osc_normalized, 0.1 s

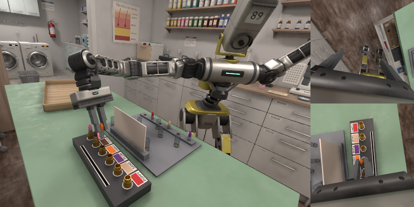R 445 -577 130, 30 30 -90, 71 -70 0, 13. L 337 222 305, 0 0 -100, 0 -100 0, 110. Base. Camera 884 -457 398, -92 9 -37, 6 99 9

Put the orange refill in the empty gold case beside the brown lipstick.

[0.000, -0.001, -0.075, 0.000, 0.000, 0.000, 1.00, 0.000, 0.000, 0.000, 0.000, 0.000, 0.000, -1.00, 0.000, 0.000, 0.000]
